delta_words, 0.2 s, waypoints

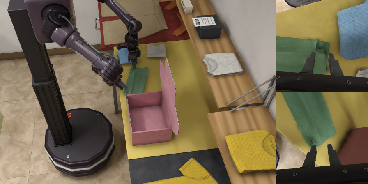R -98 1332 1208, 62 78 -5, 69 -58 -43, 27. L -32 1352 1427, 7 100 -1, 18 0 98, 32. Base. Camera 1397, -1 75 66, 100 1 0

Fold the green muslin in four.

R left 3 up 13 near 1 tipaway 5 cw 5 tipleft 1 L right 10 up 4 away 2 tipright 1 B500500500
